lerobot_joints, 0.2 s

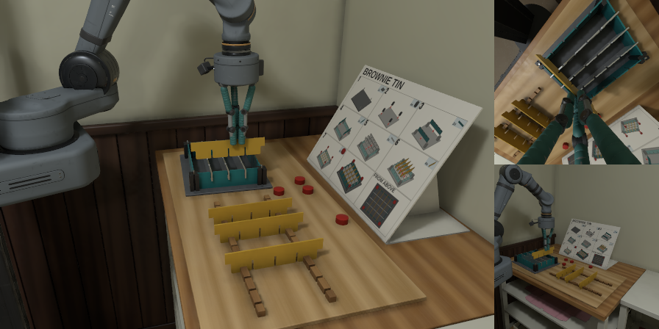R joints -30 60 18 113 -16 58 -25, 472 -86 125, -1 -1 -100, 36 93 -1, 7. Torso joints 727. Base. Camera -9 -873 470, 50 77 -41, 84 -54 0
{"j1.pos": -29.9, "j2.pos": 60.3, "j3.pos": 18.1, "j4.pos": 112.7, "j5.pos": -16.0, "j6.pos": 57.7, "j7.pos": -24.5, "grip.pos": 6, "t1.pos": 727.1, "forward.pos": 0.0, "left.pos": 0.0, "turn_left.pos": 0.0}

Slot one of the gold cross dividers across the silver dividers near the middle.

{"j1.pos": -34.5, "j2.pos": 57.1, "j3.pos": 18.6, "j4.pos": 111.8, "j5.pos": -15.8, "j6.pos": 58.3, "j7.pos": -17.0, "grip.pos": 0, "t1.pos": 727.2, "forward.pos": 0.0, "left.pos": 0.0, "turn_left.pos": 0.0}
